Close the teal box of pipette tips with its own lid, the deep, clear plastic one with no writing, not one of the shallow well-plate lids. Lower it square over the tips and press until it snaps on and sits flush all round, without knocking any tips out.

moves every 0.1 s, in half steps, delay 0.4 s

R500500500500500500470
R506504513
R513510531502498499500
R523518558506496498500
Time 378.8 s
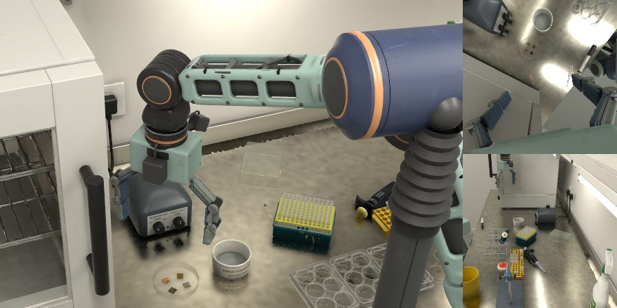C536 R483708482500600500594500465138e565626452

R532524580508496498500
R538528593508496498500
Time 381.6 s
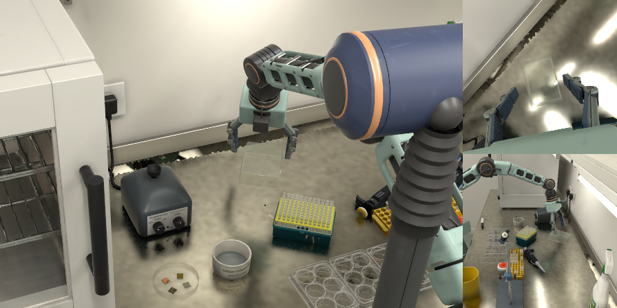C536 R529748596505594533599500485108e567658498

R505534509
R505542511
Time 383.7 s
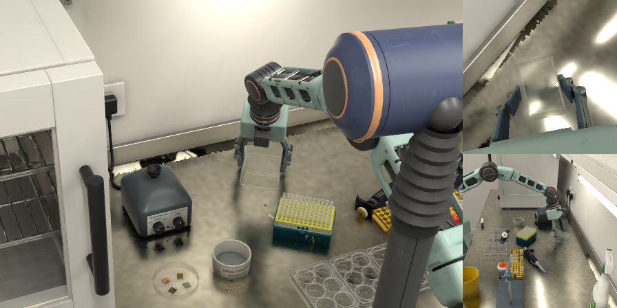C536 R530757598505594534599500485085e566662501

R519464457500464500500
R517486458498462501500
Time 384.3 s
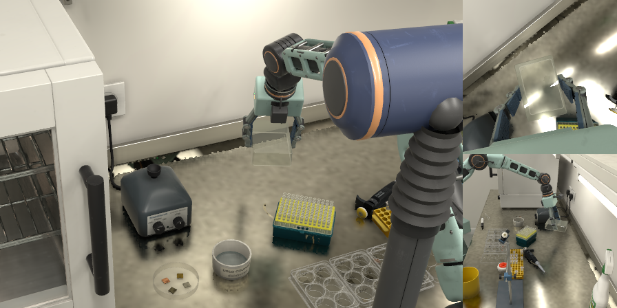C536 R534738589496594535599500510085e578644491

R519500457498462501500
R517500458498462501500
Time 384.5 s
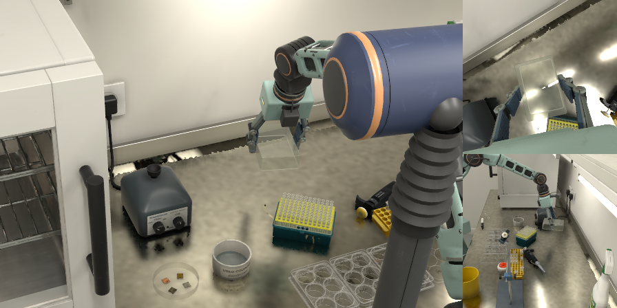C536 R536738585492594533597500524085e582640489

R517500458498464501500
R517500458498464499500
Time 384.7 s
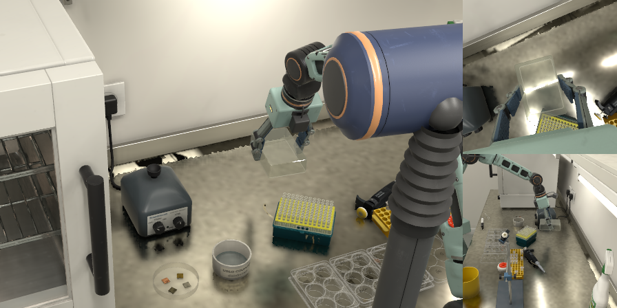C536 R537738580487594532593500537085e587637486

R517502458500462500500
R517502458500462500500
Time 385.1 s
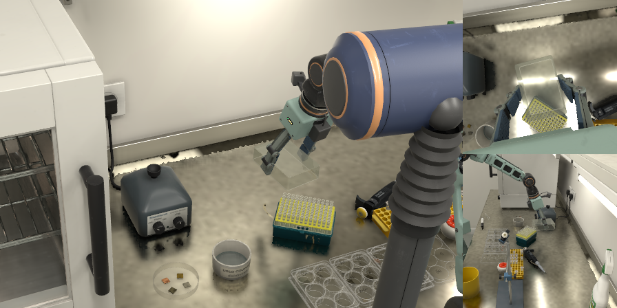C536 R541738572480594528581500559085e595634484

R517504459499462498500
R515504460500462500500
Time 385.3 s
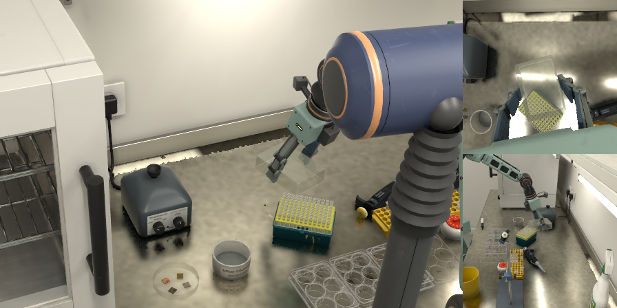C536 R543738566475594524569500572085e601631481

R515506460498464501500
R515506460498466501500
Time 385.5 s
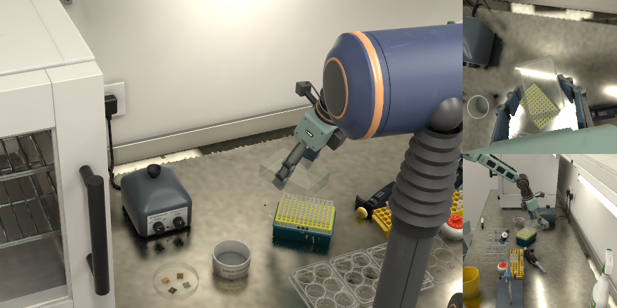C536 R545738561472594520559500581085e605631480

R514504469498470501500
R510504476498478501500
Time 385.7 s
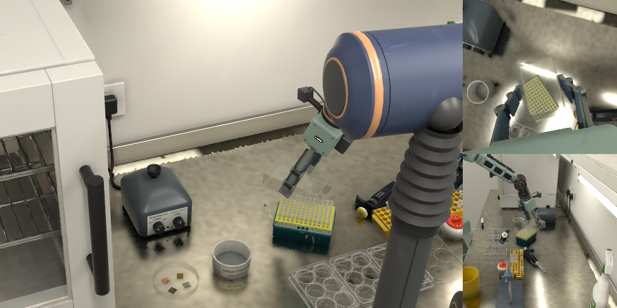C536 R547739557470594517547499588085e608630479

R505502488500488500500
R503500495
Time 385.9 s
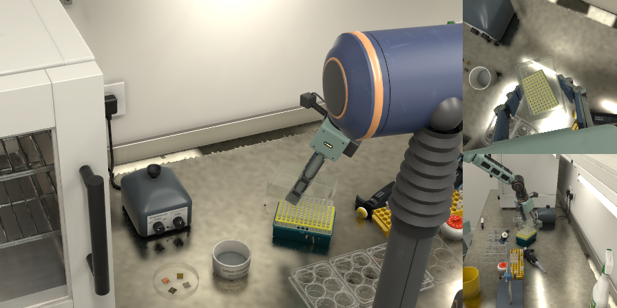C536 R548739553468594512535500594085e612630478

hold
hold
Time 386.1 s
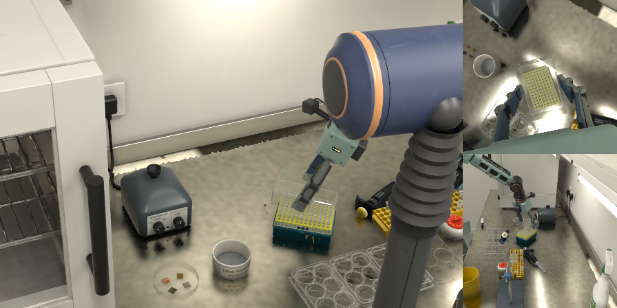C536 R550739549467594508524500597085e614631478

R498504501
R499518504
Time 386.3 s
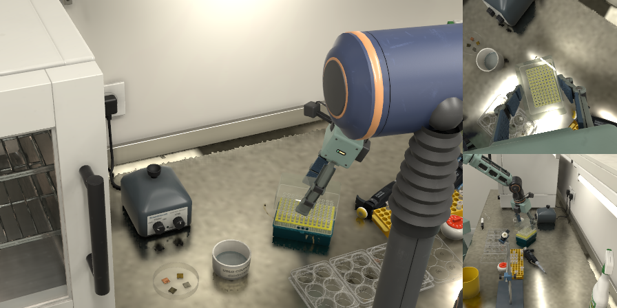C536 R550740548466594508521500598085e614631478

R500532508500498500500
R500540506
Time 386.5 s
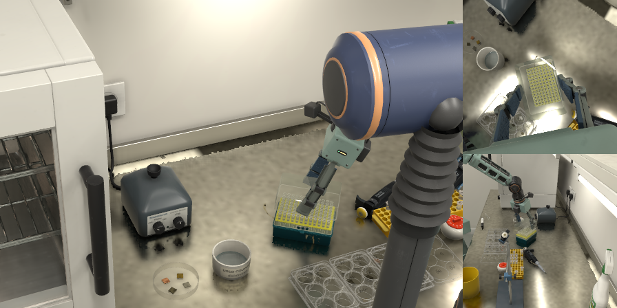C536 R550740548466594508521500598085e614630478

R501538504
R500530500
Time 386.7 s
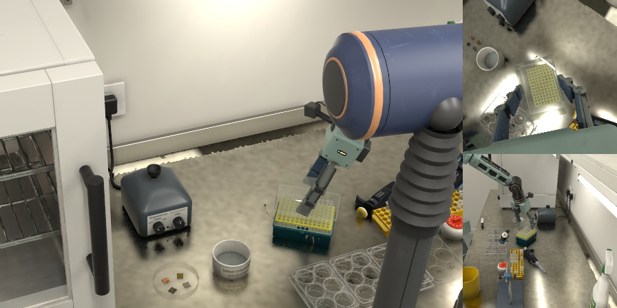C536 R550740548466594508521500598085e614631479

R500522500
R500516500
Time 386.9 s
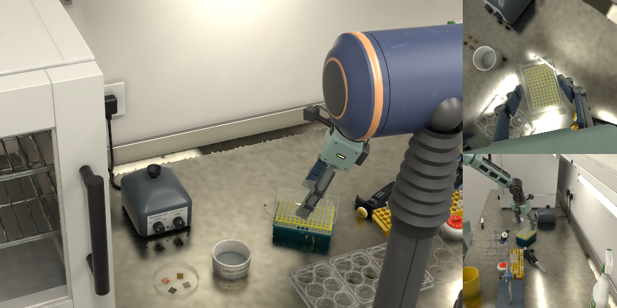C536 R550744549466594507520500598085e615633482

R500514500
R500508500
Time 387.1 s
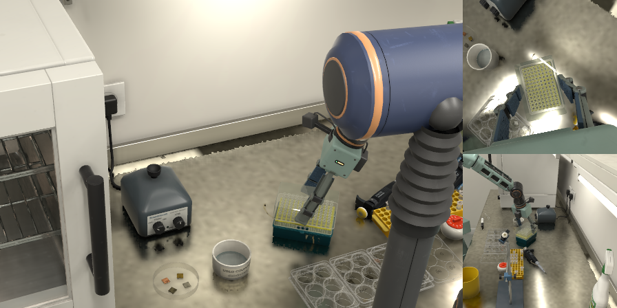C536 R550748550466594507520500598085e615635484

hold
hold
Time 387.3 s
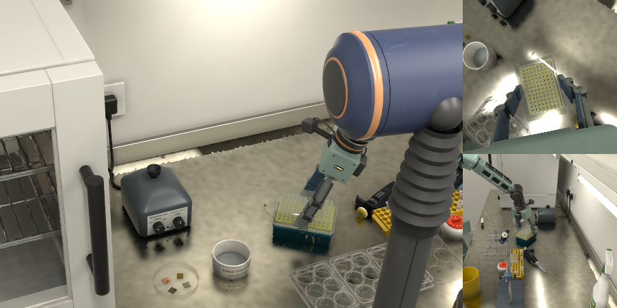C536 R550751549466594507520500598086e615635485

R502504499500500500513
R500498500
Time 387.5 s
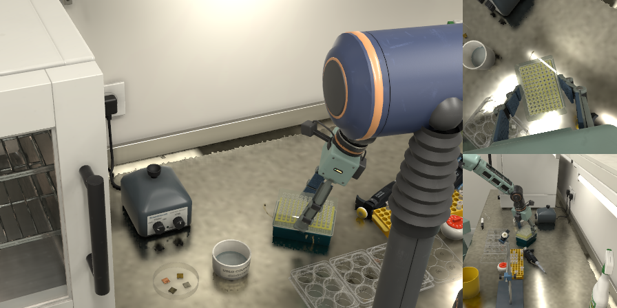C536 R550751549466594507520500598086e615635485

R498482501
R496462501
R496454499
R494460500
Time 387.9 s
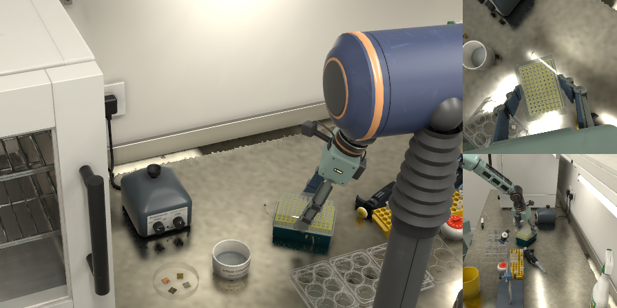C536 R550751549466594508520500598086e615635485

R496476499
R498492501
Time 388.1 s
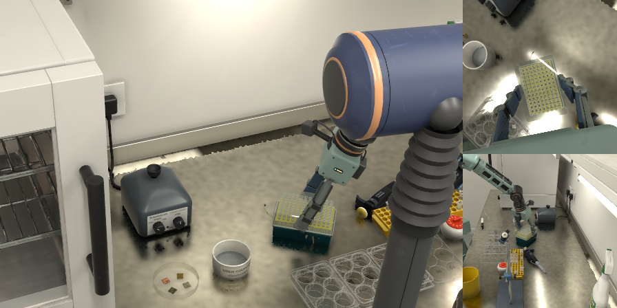C536 R550749550466594508520500598091e615634483

hold
hold
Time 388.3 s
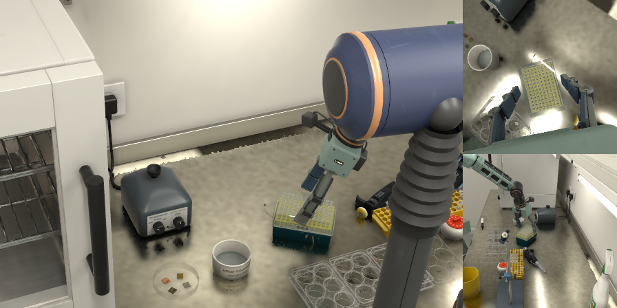C536 R549744549466594508520499598099e614632481

R500500500500500500460
R500500500500500500460
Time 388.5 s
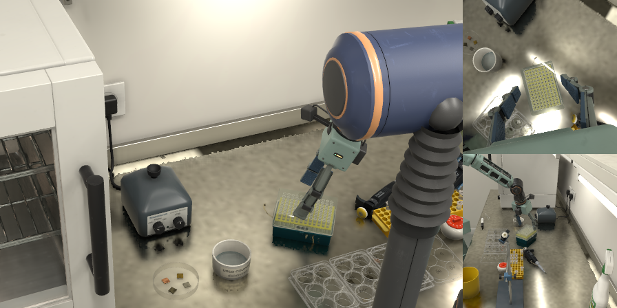C536 R549742549466594508520499598099e614632480

R500500500500500500460
R500500500500500500460
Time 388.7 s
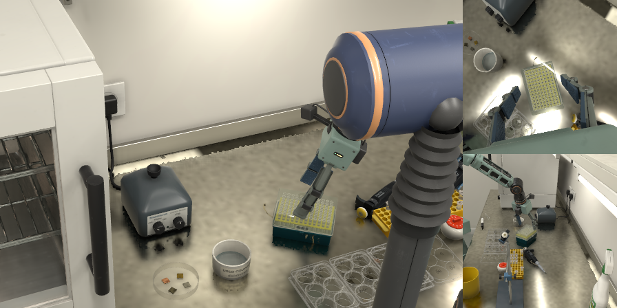C536 R549742549466594507520500598099e614632480

R500500500500500500460
R500500500500500500460
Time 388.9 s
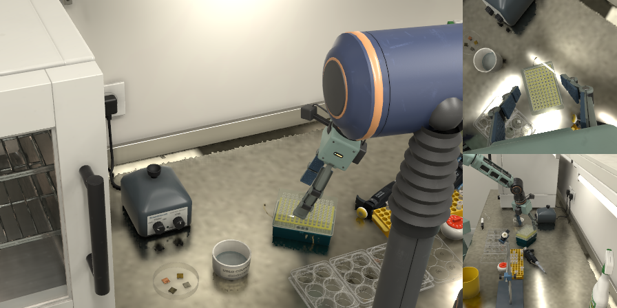C536 R549742549466594507520500598092e614632480

R500500500500500500472
hold
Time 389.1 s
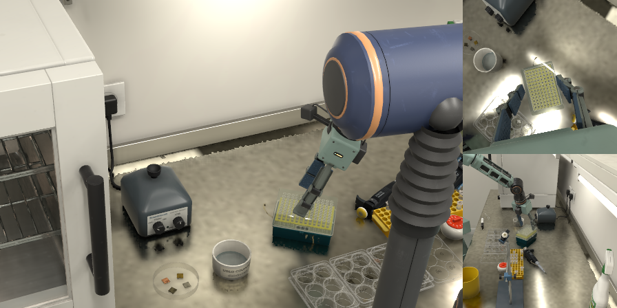C536 R549742549466594507520500598066e614632480

hold
hold
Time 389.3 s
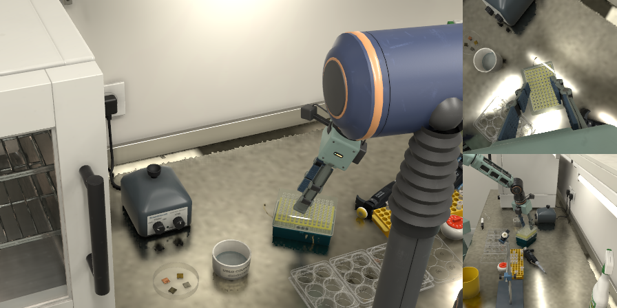C536 R549742549466594507520500598037e614632480

R500502500
R500508500
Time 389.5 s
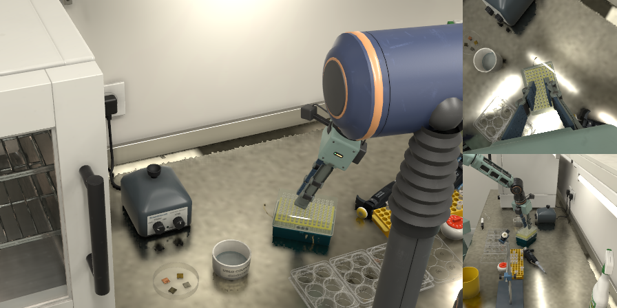C536 R549742549466594507520500598016e614632480

R500516500
R500512500
hold
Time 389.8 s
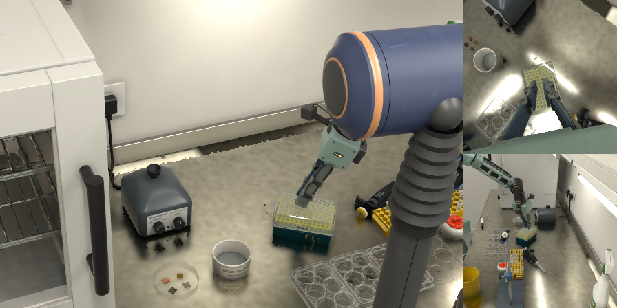C536 R549742549466594507520500598016e614632480

hold
R500508500
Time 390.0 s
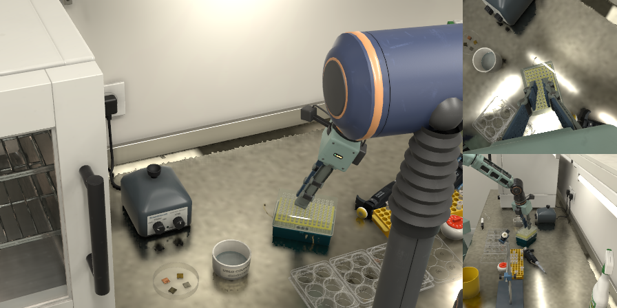C536 R549743549466594507520500598016e614633481

R500512500
R500514500
R500518500
R500520500
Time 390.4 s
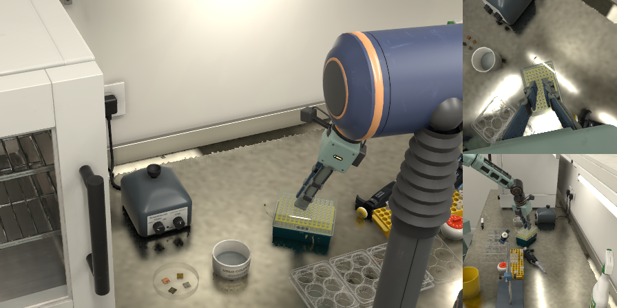C536 R549743549466594508520499598016e614633481

R500522500
R500526500
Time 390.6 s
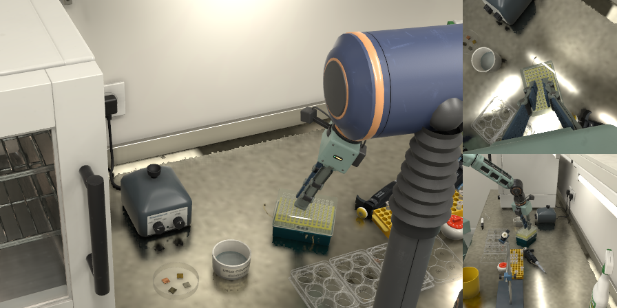C536 R549744549466594508520499598016e614633481

R500528500
R500530500
R500532500
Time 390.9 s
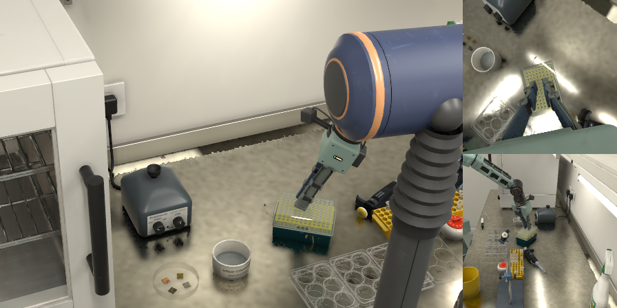C536 R549744549466594508520499598016e614633481

hold
hold
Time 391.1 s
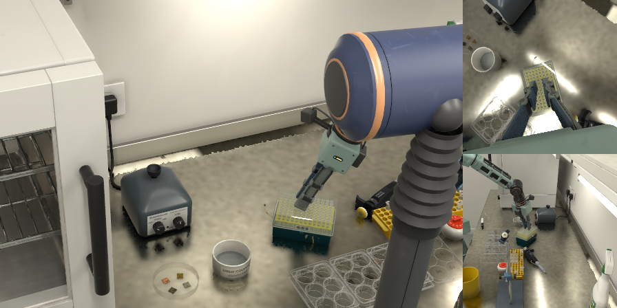C536 R549744549466594508520499598016e614633482

R500526500
R500518500
R500512500
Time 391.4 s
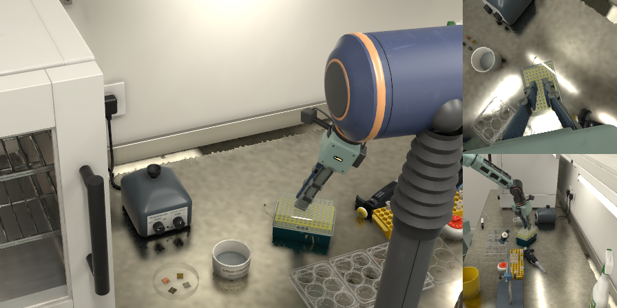C536 R549744549466594508520499598016e614633482

R500506500
R500504500
hold
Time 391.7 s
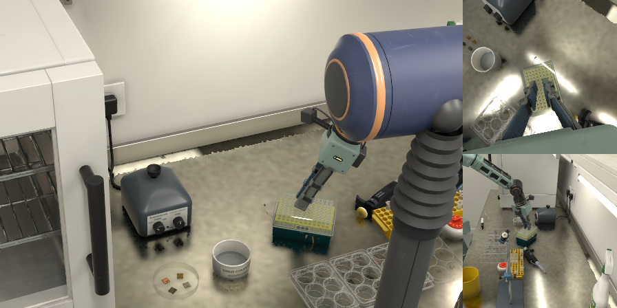C536 R549744549466594508520499598016e614633481

hold
R501480498500500500540
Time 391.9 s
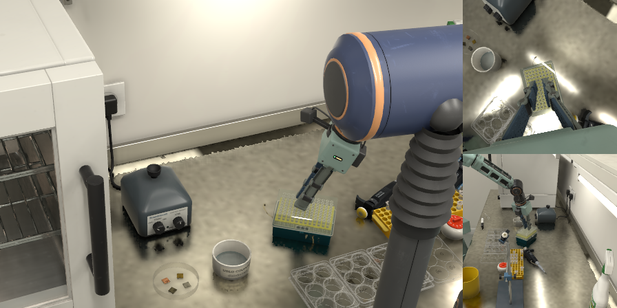C536 R549744549466594508520499598016e614633481

R505454494500500500540
R516430485500500500540
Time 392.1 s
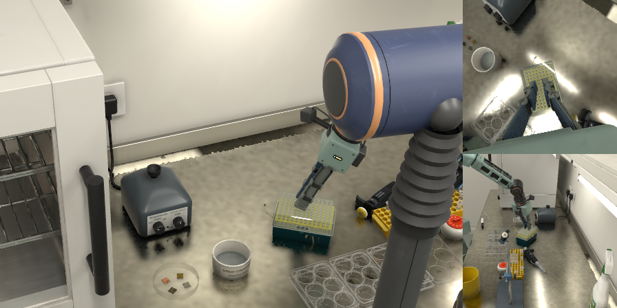C536 R549744549466594507520500598016e614633481

R529422477500500500540
R530434474500500500540
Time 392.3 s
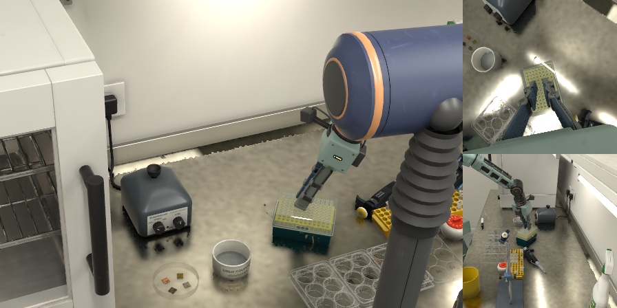C536 R549742549466594507520500598018e614632480

R525454478498500501540
R514478490498500501540
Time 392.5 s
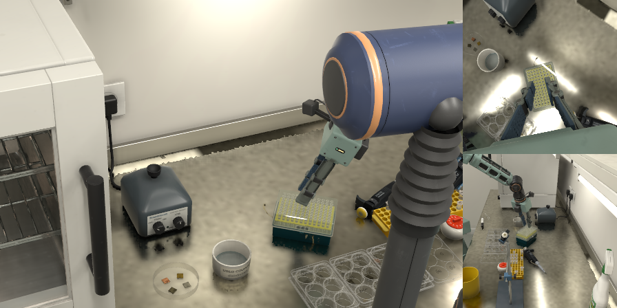C536 R550735548466594508521499598041e614629475

R503494497500500500540
R499502498500500500540
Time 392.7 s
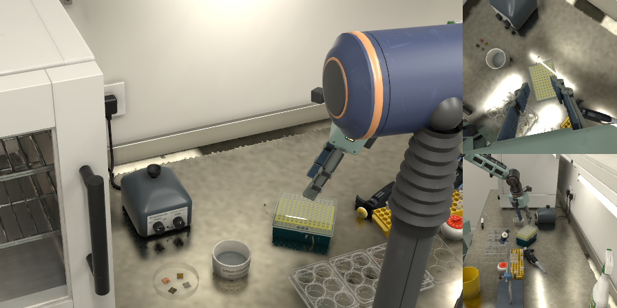C536 R554727545466594508521499598069e614625468

R500502500498498501527
hold
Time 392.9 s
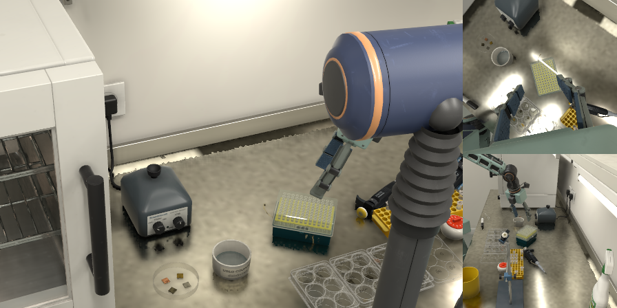C536 R556724544466594508521499598097e614624465

R501500502500500500500
R498502501502500499470
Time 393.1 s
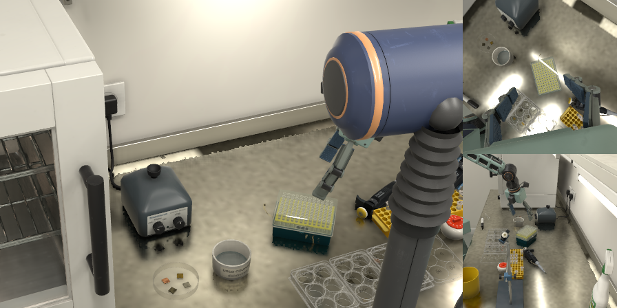C536 R555724544466594508521499598125e614624465

R497516503499500498500
R495534510
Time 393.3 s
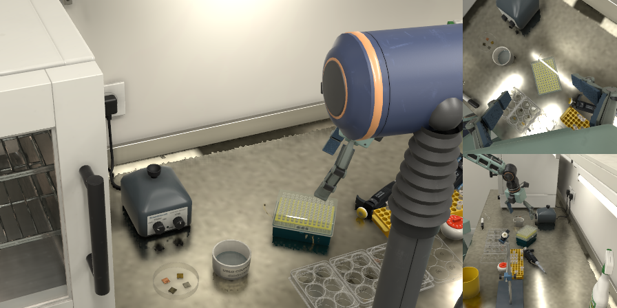C536 R556724544466594507520500598138e615624466

R491552517500502500500
R487566519
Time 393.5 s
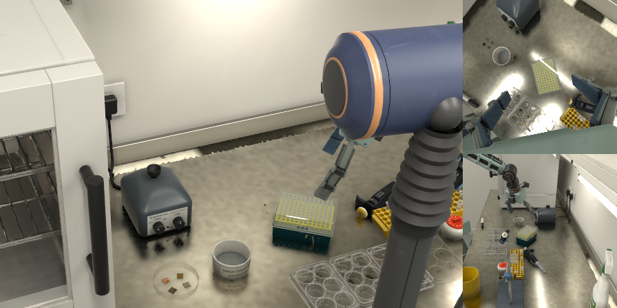C536 R555724544466594508520499598137e614624465

R486572517500502500500
R486570517
